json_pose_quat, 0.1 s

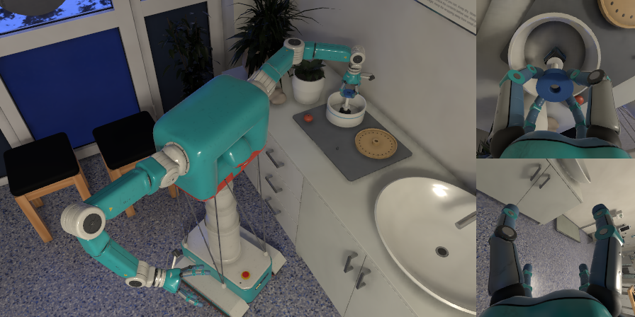R 284 -421 126, 73 57 -38, 65 -75 12, 126, tips 0 -73 123, 72 0 123, 0 72 123, -72 0 123. L 197 760 160, -2 0 -100, 91 -42 -2, 50, tips 0 30 123, 32 0 123, 0 -33 123, -31 0 123. Base. Camera 827 -832 1442, -45 52 -73, 78 62 -3
{"right": {"position": [0.284, -0.421, 0.126], "rotation": [0.147, -0.765, -0.325, -0.536], "gripper": 0.126, "thumb": [0.000, -0.073, 0.123], "index": [0.072, 0.000, 0.123], "middle": [0.000, 0.072, 0.123], "ring": [-0.072, 0.000, 0.123]}, "left": {"position": [0.197, 0.760, 0.160], "rotation": [0.004, -0.842, -0.540, 0.009], "gripper": 0.050, "thumb": [0.000, 0.030, 0.123], "index": [0.032, 0.000, 0.123], "middle": [0.000, -0.033, 0.123], "ring": [-0.031, 0.000, 0.123]}, "base": [0.000, 0.000, 0.000]}

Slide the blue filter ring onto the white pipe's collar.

{"right": {"position": [0.284, -0.421, 0.125]}, "left": {"position": [0.197, 0.761, 0.158], "rotation": [0.006, -0.842, -0.540, 0.009], "gripper": 0.035, "thumb": [0.000, 0.017, 0.118], "index": [0.012, 0.000, 0.116], "middle": [0.000, -0.013, 0.116], "ring": [-0.011, 0.000, 0.115]}}
